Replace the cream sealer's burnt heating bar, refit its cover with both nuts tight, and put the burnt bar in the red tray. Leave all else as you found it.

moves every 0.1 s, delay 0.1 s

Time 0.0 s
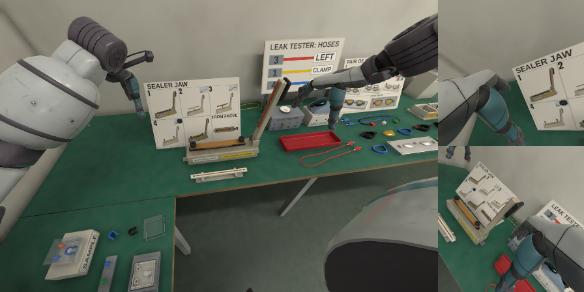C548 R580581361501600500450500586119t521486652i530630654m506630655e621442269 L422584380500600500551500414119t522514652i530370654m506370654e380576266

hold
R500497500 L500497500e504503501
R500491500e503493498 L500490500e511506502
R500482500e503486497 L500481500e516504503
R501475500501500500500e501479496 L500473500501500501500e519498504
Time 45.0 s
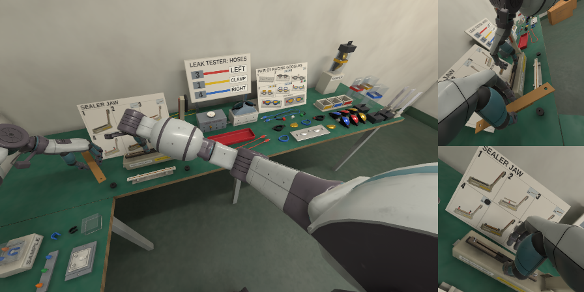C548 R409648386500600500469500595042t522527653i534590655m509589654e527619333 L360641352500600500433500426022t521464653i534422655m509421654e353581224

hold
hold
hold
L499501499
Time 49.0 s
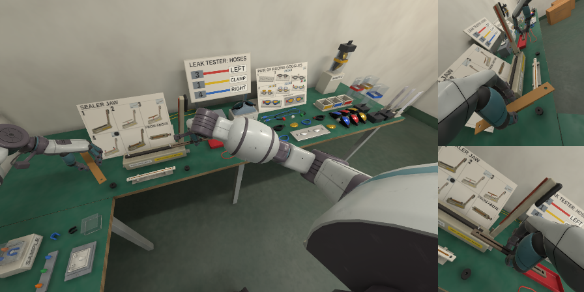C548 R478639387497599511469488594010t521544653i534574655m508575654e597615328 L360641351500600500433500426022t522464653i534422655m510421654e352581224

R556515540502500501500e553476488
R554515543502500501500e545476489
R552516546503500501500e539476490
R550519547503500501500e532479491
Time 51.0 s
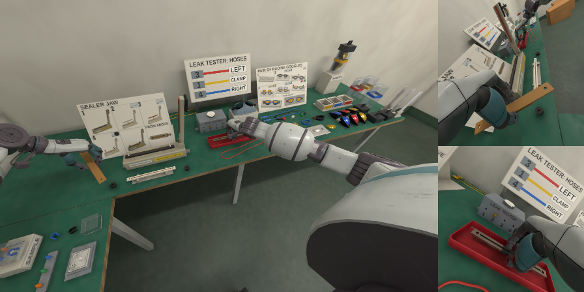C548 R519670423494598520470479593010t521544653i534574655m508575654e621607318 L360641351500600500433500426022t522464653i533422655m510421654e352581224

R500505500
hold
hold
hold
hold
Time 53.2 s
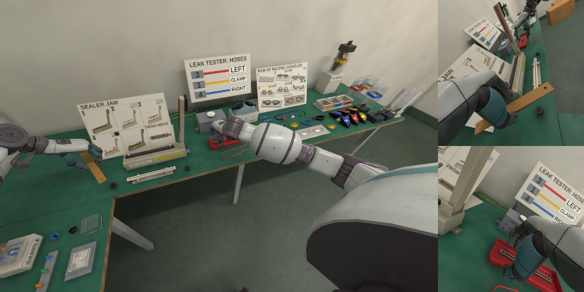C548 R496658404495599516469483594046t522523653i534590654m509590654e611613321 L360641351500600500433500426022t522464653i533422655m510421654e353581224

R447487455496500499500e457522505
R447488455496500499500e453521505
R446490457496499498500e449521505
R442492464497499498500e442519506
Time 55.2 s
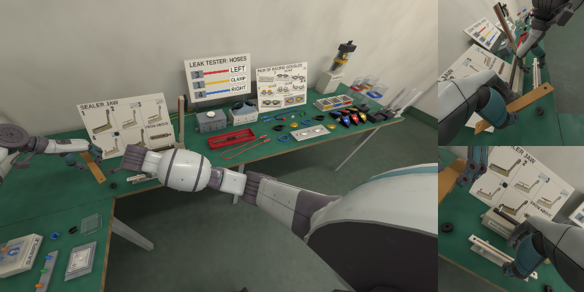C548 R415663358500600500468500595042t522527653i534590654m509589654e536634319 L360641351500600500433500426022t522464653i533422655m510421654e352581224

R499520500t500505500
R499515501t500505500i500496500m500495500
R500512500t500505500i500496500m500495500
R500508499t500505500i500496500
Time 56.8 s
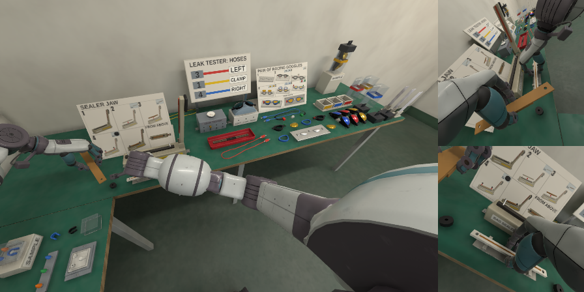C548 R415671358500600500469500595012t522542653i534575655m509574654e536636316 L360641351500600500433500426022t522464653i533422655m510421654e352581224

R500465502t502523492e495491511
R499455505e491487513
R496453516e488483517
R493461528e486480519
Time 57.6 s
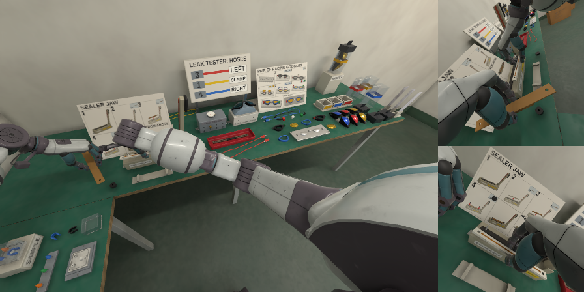C548 R411647376501600500469500595010t522544653i533575655m509574654e527623329 L360641351500600500433500426022t520464653i535422655m509420655e352581224

R494506528
hold
hold
R500500499
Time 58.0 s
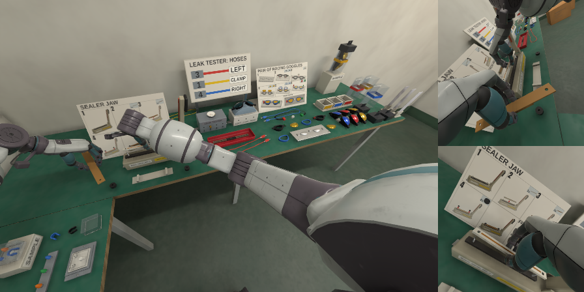C548 R409649386501600500469500595010t522544653i533575655m509574654e525621330 L360641351500600500433500426022t521464653i535422655m509420655e353581224

R500500500
Rt503522493m499487495
hold
hold
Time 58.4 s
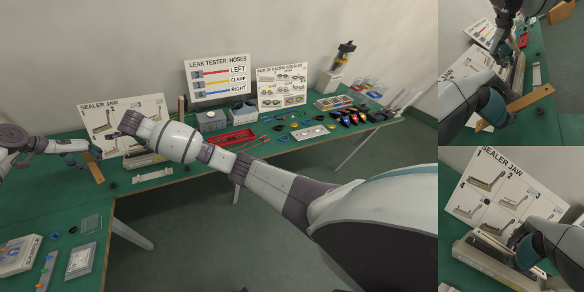C548 R409649386500600500469500595010t522544653i533575655m509574655e525621330 L360641351500600500433500426022t521464653i535422655m509420655e352581224

Rm500489495
hold
Rt501523492
hold
hold
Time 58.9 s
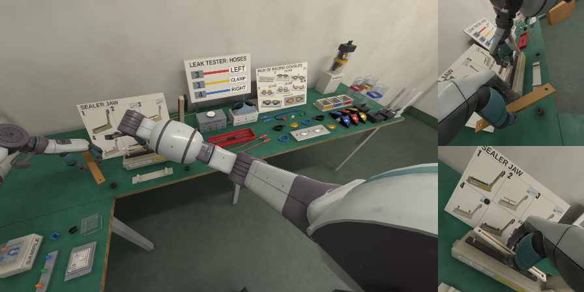C548 R409649386500600500469500595010t523544654i533575655m509573655e525621330 L360641351500600500433500426022t521464653i535422655m509420655e352581224

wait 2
R499500498503495500500 Lt506474492i497515495
R499500497505492500500
R500503497504494500500
R501505499
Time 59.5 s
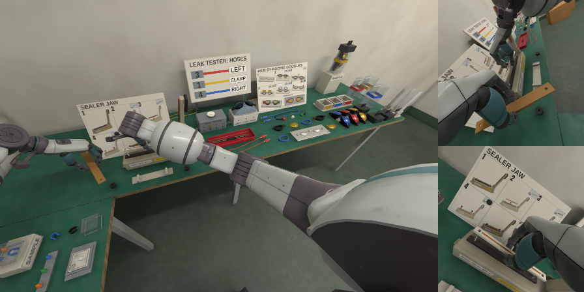C548 R408649385500600504464497593010t522544654i533575655m509573655e527622331 L360641351500600500433500426022t522464654i535422655m509421654e353581224

R500506500
R500505501
R500505501
R500507500
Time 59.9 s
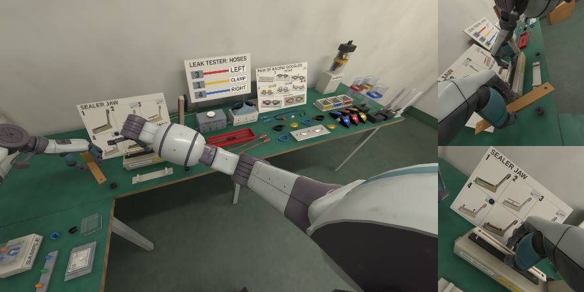C548 R409651385500600505462496593010t522544654i533575655m509573655e528623330 L360641351500600500433500426022t522464654i535422655m509421654e353581224

R500509500
R500512500
R500512500
R500512499
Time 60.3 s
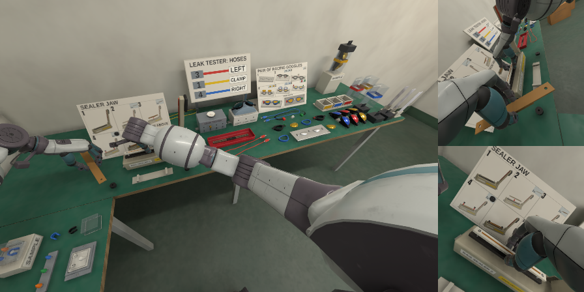C548 R409654385500600505462496593010t522544654i533575655m509573655e528624329 L360641351500600500433500426022t522464654i535422655m509421654e352581224

R500507500
R500503500
hold
R500501500
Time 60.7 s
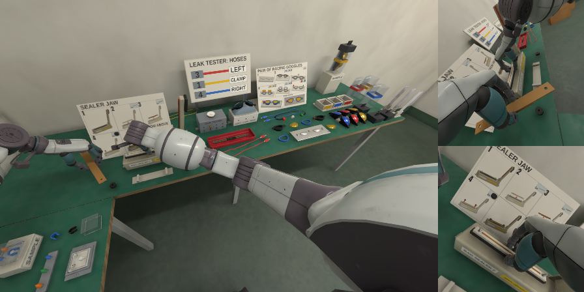C548 R408657385500600505462495593010t522544654i533575654m509573655e528625328 L360641351500600500433500426022t522464654i535422655m509421654e352581224

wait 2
R500501500t502517494i499492497m499492496
R500502500t501506498i500497499m500497499
Rt500499500i500501500m500501500 Lt503474492
hold
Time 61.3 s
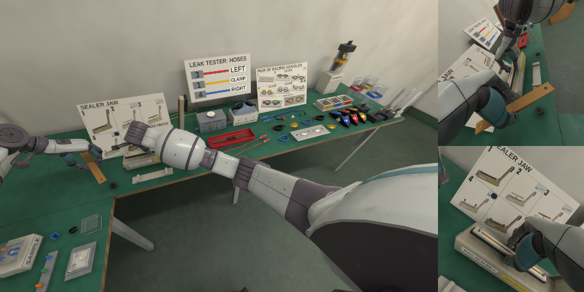C548 R408658385500600505462495593012t523542654i533576655m509574655e529625328 L360641351500600500433500426022t522464654i535422655m509421654e352581224

R500501500t500499500i500501500m500501500
Ri500501500m500501500
R500498500t500497500i500503500m500503500
R500494500t499492500i500507500m500507500 L502500502500498500500
R500485500t499489500i500509500m500509500e500494507 L513500509500491500500
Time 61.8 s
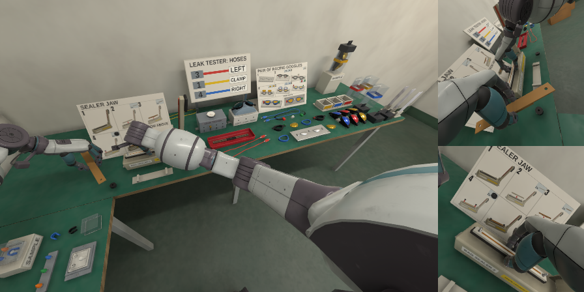C548 R409658385500600505462496593015t523541654i533578655m509576655e529625328 L360641351500600500433500426022t521464654i535422655m509421654e352581224

R503478500t499489500i500511500m500510500 L525501517501484500500
R515475495500499500500t500490500i500511500m500510500 L533500523501479500500
R529477490499498500500i500507500 L534500524501478500500e502500506
R542486486i500502500 L535499524501478500500e503499509
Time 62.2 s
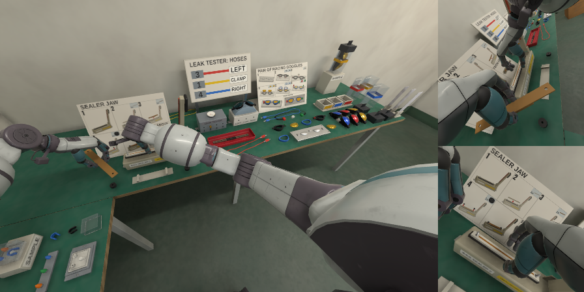C548 R411650385500600505462495592039t521529654i533590655m509588655e531623330 L368641357500600500448500414022t521464654i535422655m509421654e353581224

R549495484498499500500i500499500 L536500524502478500500e504501511
R551501482498498500500i500498500 L535500524502478500500
R552501482498498499500 L534501524502478500500
R551501482498498499500e551503494 L534499524502478500500
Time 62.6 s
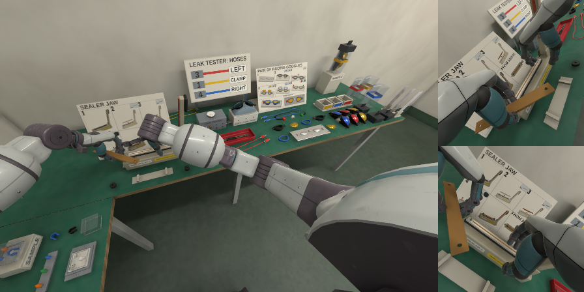C548 R428646378499600504460496592046t522525654i533592655m509591655e548626330 L381642366501600500477501403022t521464654i535422655m509421654e355582229

R551502483e552501493 L535500524501478500500
R550508483498499500500e552500490 L535500524501478500500
R546517484498498499500 L535501524501478500500
R533530489498498499500 L533501523502479500500
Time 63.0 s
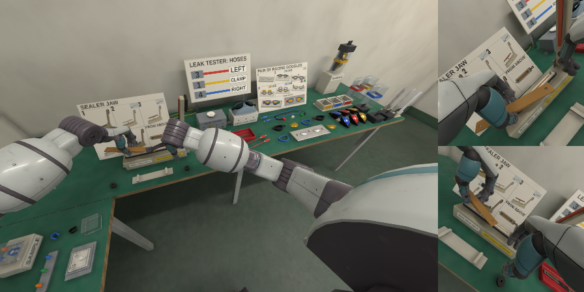C548 R449647371499600503458497591046t522525654i533591655m509591655e569627327 L394642376501600502507501400022t521464654i535422655m509421654e360586239

R518540494 L531502522501481501500
R506542497498499500500 L523509517501488501500
R501535499 L515514512e513507515
R500520500 L506512505
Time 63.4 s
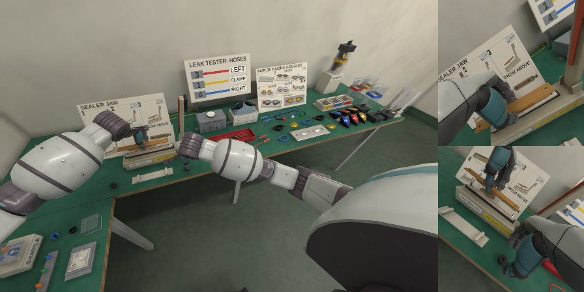C548 R458663368500600500456500590046t522525654i533591655m509591655e581631319 L406644385501600503532503405022t521464654i535422655m509421654e370592251

L503504501500500500500
R500500500
hold
hold
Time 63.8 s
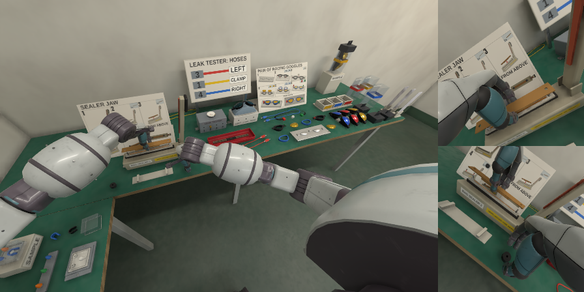C548 R458666368499600500456500590046t522525654i533591655m509591655e582631319 L408646386501600503532503405022t521464654i535422655m509421654e371592252

hold
hold
R500499501 L500499501
hold
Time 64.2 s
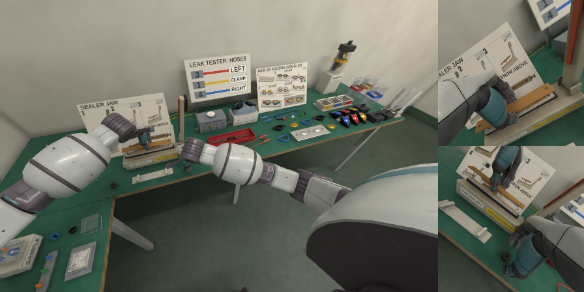C548 R458667368499600500456500590046t522525654i533591655m509591655e582631319 L408646386501600503532503405022t521464654i535422655m509421654e371593252

hold
hold
Lt505475492i497516494
Li497513496
hold
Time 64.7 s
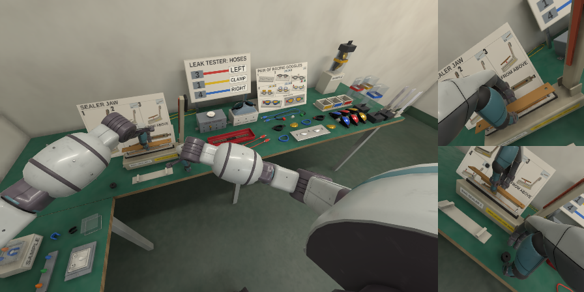C548 R458666368499600500456500590046t522525654i533591655m509591655e582631319 L408646386501600503532503405022t522464654i534422655m509421654e371592252

Lt504474492
Lt503475492
Lt502475492
hold
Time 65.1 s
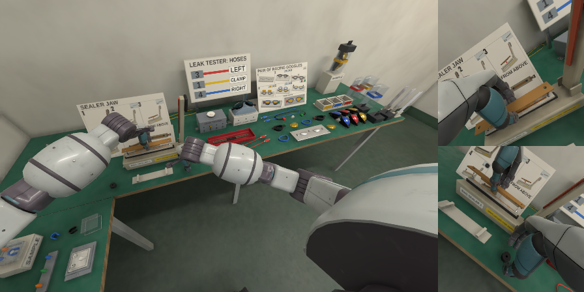C548 R458666368499600500456500590046t522525654i533591655m509591655e582631319 L408646386501600503532503405022t522464653i533421656m509421654e371592252

hold
hold
L501505500500501500500
L501510499500502499500
L501511499
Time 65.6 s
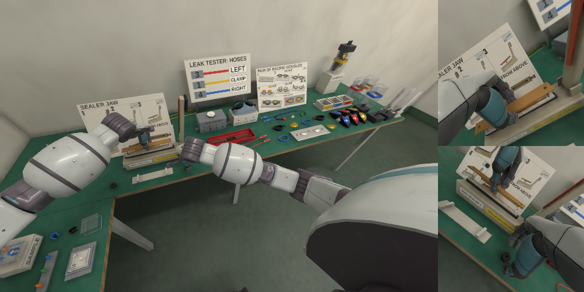C548 R458666368499600500456500590046t522525654i533591655m509591655e582631319 L408647386501600503532503405022t522464653i533421656m509421654e371593252

L499507499
L500506500
R501500500 L500507500
L500508500
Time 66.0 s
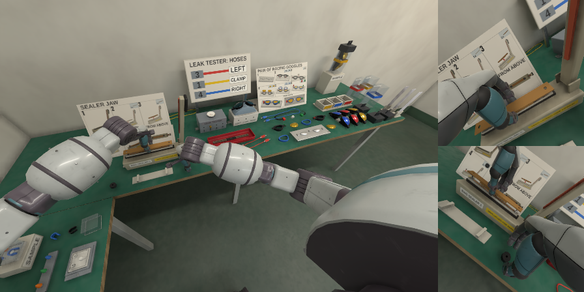C548 R458666368499600500456500590046t522525654i533591655m509591655e582631319 L408650386502600503530502405022t522464653i533421656m509421654e371594251

L500507500
L500507500
L500507500
L500505500
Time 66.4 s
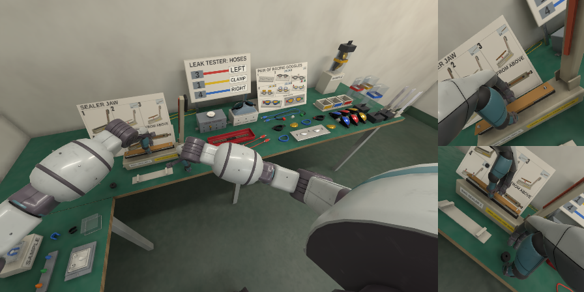C548 R458666368499600500456500590046t522525654i533591655m509591655e582631319 L408653386502600503530502405022t522464653i533421656m509421654e372596251

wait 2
Lt503481495i499510497m499508497
L500501500t501494499i500504499m500503499
Lt500501500i500499500m500499500
hold
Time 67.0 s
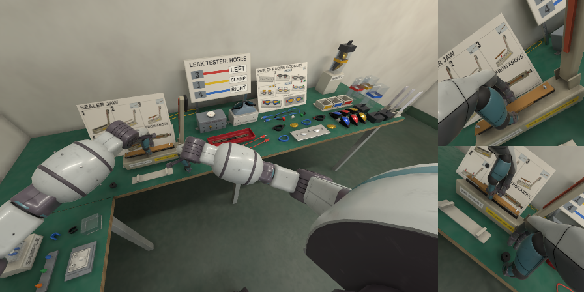C548 R458666368499600500456500590046t522525654i533591655m509591655e582631319 L408655386502600503530502405025t522465654i534421656m509420655e372596251

Li499499500m500499500
Lt500500499i500499500m500499500
L500498500t500502500i500497500m500497500
L500494500t500506500i500492499m500493500
L500485500t500509500i500491499m500491500
L498478498500501500500t500508500i500492499m500491500e492488499
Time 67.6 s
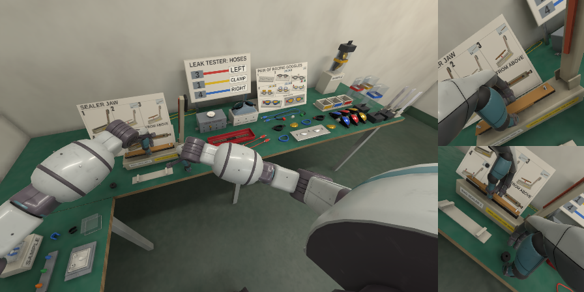C548 R458666368499600500456500590046t522525654i533591655m509591655e582631319 L408652386502600503530502405038t521471654i533413655m509413655e372596251

L489475487500506500500m500496500e482483487
L477477475500512500500
L466486463499515500500
L462495458499516500500
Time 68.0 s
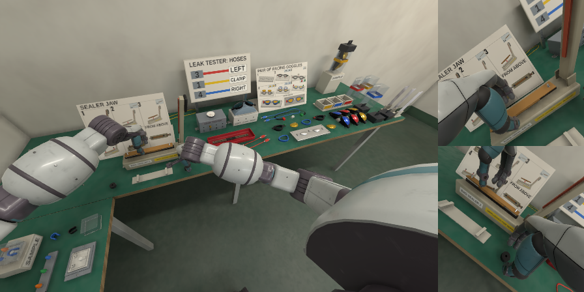C548 R458666368499600500456500590046t522525654i533591655m509591655e582631319 L403644379501600503520503402047t521475653i534409655m509409655e366591246

L460500456499516500500e471484451
L461501456499516500500e474482452
L461500456499515500500
L461502456499515499500
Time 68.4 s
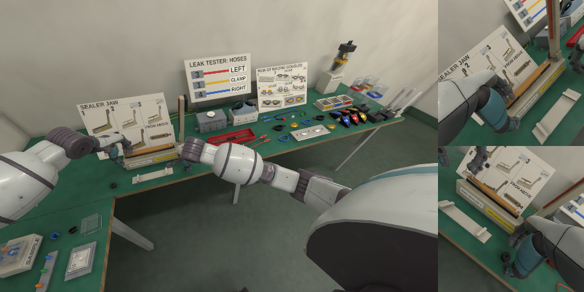C548 R458666368499600500456500590046t522525654i533591655m509591655e582631319 L388644362500600502498502400047t521476653i534408655m509409655e355584227

L461507457499516499500
L463515459498516500500
L473530470498515500500
L484542483499514500500e502508493
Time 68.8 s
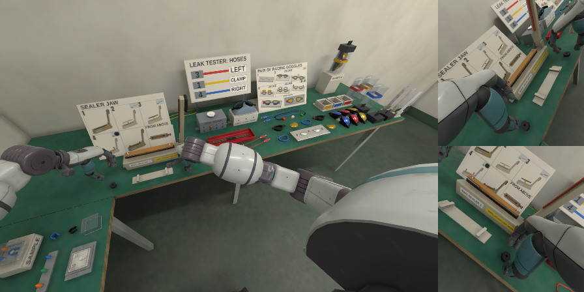C548 R458666368499600500456500590046t522525654i533591655m509591655e582631319 L373647345500600501477501403047t521476653i534408655m509409655e349580210

L494546493499511500500
L497538498499508500500
L500522500
hold
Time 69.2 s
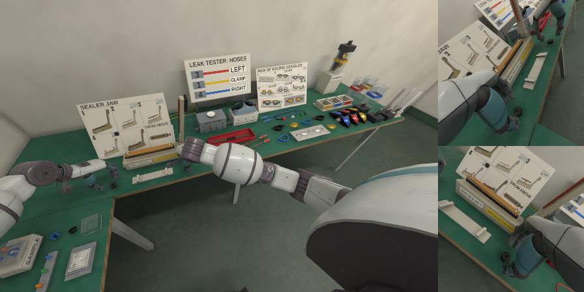C548 R458667368500600500456500590046t522525654i533591655m509591655e582631319 L370664342500600500463500407047t521476653i534408655m509409655e351584209

L500500500
hold
hold
hold
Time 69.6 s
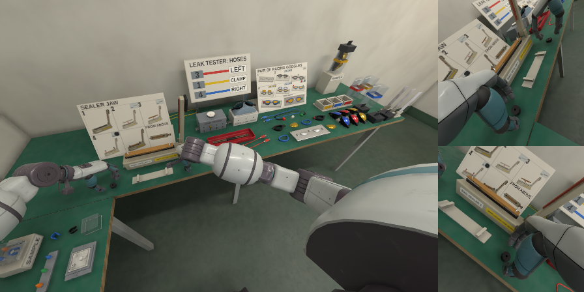C548 R458666368499600500456500590046t522525654i533591655m509591655e582631319 L370665342500600500463500407047t521476653i534408655m509409655e351585210

R499506501t500503500i500498500m500497500 L501505502t500496500i500502500m500502500
R498512501t500506500i500495500m500494500 L502511503t500493500i500505500m500505500
R498516501e499502499 L502515502m500505500
R499513501t500506500i500495500m500494500 L500514501t500494500i500505500m500505500
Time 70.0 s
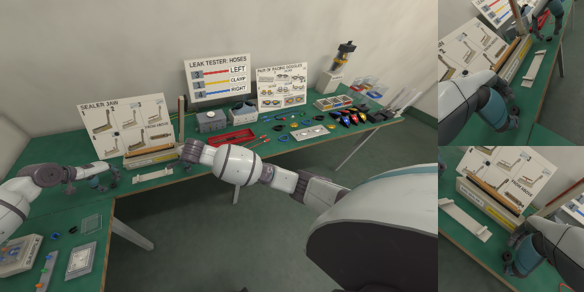C548 R458670369500600500456500590038t522529654i533588655m509587655e581632318 L371667343500600500463500407039t521471653i533412655m509412655e352587210

R500510501t499505500i500495500m500494500 L500510500t500495500i500505500m500506500
R500507499t499505500i500495500m500494500 L500507500t500496500i500505500m500505500
Rt500505500i500495500m500494500 Lt500496500i500505500m500506500
Rt500505500i500495500m500494500 Lt500496500i500505500m500506500
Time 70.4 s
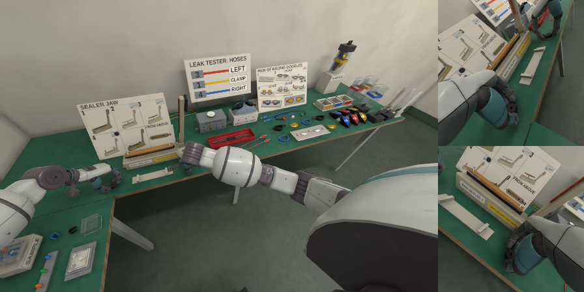C548 R458673369500600500456500590026t521534654i533582655m509580655e582632318 L371671343500600500463500407027t522466654i533418655m509419655e353588211

Rt500506500i500495500m500494500 Lt500495500i500505500m500506500
Rt500503500i500495500m500499500 Lt500495500i500505500m500506500
Rt500502499i500495500 Lt500500499i500505500m500500499
Rt500505499i500499500m500497499 Lt500496499i500501500m500502499
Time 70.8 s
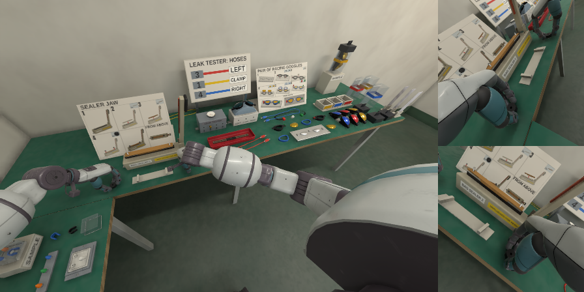C548 R458673369500600500456500590020t521536654i534577655m509577655e582632318 L371671343500600500463500407020t522463654i534423655m509423655e353589211

Rt501509498i500498499m499494498 Lt500492498i499502499m500504498
R500500500t501513497i499497498m499493497 L500499500t501489497
R500495500t501514496i499496498 L500494500t500492498
R500487500t501513497m500494498 L500487501i500503499
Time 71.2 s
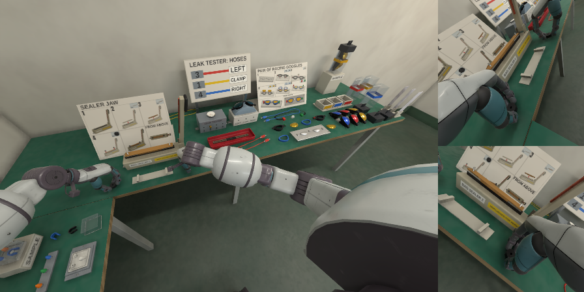C548 R458672368500600500456500590018t522538654i533577654m509576655e582632318 L371670343500600500463500407019t522462653i533422655m509423655e353588211

R500472500 L500475501e494487498
R499461500i499495499 L501465502e493483499
R492451503 L503455509e494481504
R484449507500500499500 L506453517e497484513
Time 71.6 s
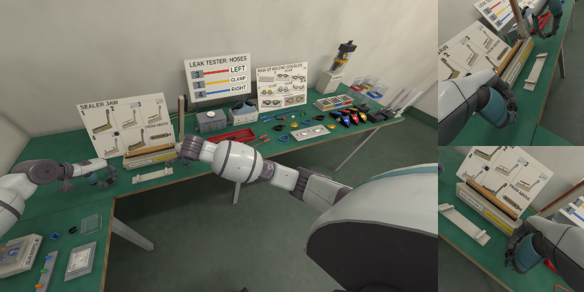C548 R457661369499600500456499590018t522538654i533577655m509576655e581630320 L371660344500600500463500407019t522462653i534422655m509423655e351584210

R469458512 L512459532t500492498i499504499m499505498e501489528
R458472519 L515471542e507495540
R455486530 L518484551e513500549
R461491541 L517490553e516500550
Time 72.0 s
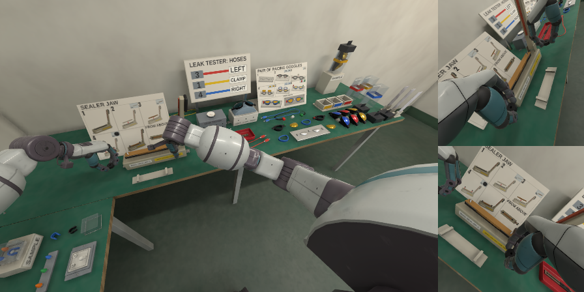C548 R442645376500600500456500590018t522538654i533577655m509576655e562625330 L377644360500600500463500407019t522462653i534422655m509424655e353580225

R474497544 L517496547t500491498
R485500540 L515497538m500505498
R494506530 L511502525
R497510518 L507508515
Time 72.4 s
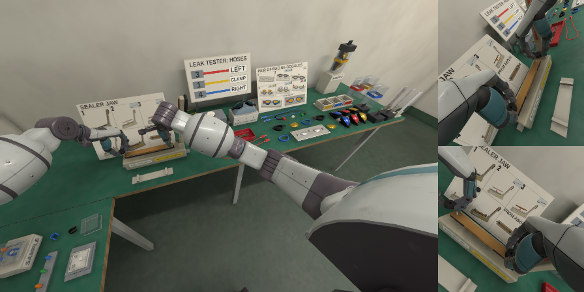C548 R435645390501600499456501590018t522538654i533577655m509576655e553622334 L382643374501600499463500407019t522462653i533422655m509424655e358580238

R499510508 L502509506
L500504502
Rt500511497
R501500500
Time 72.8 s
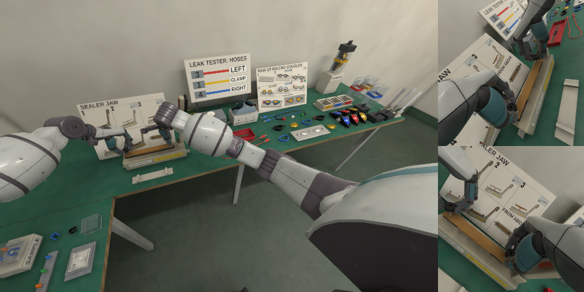C548 R434648394500600500456500590018t522538654i533577655m509576655e552621334 L383646377500600500463500407019t522462653i533422655m509424655e360582242

L500500500
hold
hold
R500501499 L500501500
R501502499 L500503499
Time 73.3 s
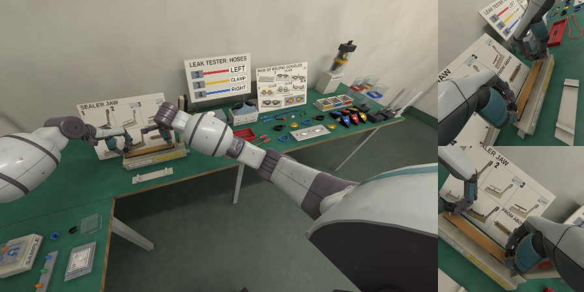C548 R434648394500600500456500590018t521538654i533577655m509576655e552622334 L383646377500600500463500407019t522462653i533422655m509424655e360582242

R501503499 L500504499
R501504499 L500504499
R500504500 L500504500
R500505500 L500505500
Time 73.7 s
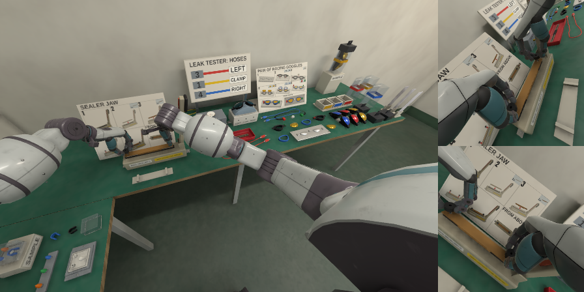C548 R434649394500600500456500590018t521538654i533577655m509576655e552622334 L383647377500600500463500407019t522462653i533422655m509424655e360582242

R500505500 L500505500
R500505500 L500504500
hold
L500501500
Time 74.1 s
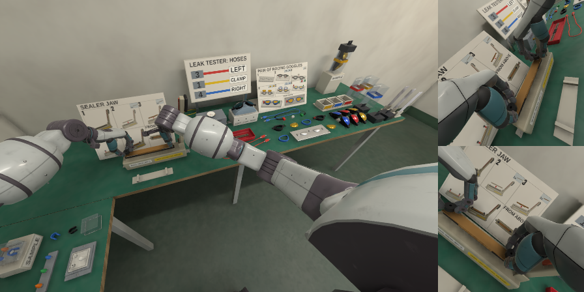C548 R434651393500600500456500590018t522538654i533577655m509576655e552623333 L383649377500600500463500407019t522462653i533422655m509424655e361583242

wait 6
Rt499505499i500497499m500496499 Lt500495499i500503499m500503499
R501501501t499500500i500499500m500499500 Lt501500500i500501500m500501500
Rt500499500i500501500m500501500 Lt500501500i500499500m500499500
R501501500
Rt500500499i500502500m500502500 Lt500501500i500498500m500499500
R500501500501499500500t500499500 L501501500501500501500t500501500m500499500
R497500501506494497500t500495500i499505500m500506500e503494505 L502500502505500502500t500505500i500495500m500494500
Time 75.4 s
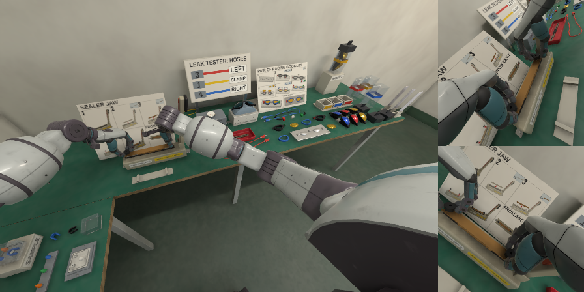C548 R434651394500600500456500590021t522536654i534579655m509578656e552623333 L383649377500600500463500407022t522464654i534421655m509422655e361583242

R494499502511489494500t500492499i500508499m500508499 L504499503509500503500t500507500i500493500m500490500
R493498503514486492500t500491499i500507500m500508499 L504497504511501503500t500507500i500495500m500493500
R491500502513486492500i500503500m500504499 L503498505511501503500
R485499501509491495500 L496499512508500502500t500502499e500502499
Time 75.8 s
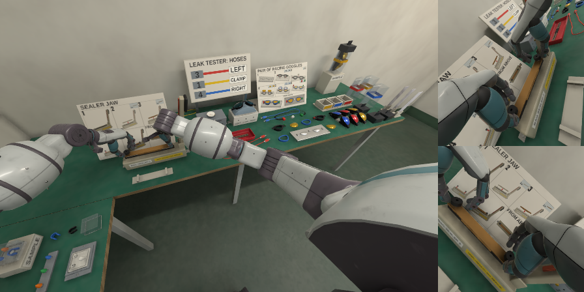C548 R433651395506599513445493583037t522528653i533586654m509585655e553620336 L384649379497599510462508408037t521471654i534414655m509414655e360585239

R479499500t499501500 L491500518
R478501506t500505500 L494500523t499496499
R482501515t501508499 L504501524t499492499
R493501523t500511499 L516501518t500490499
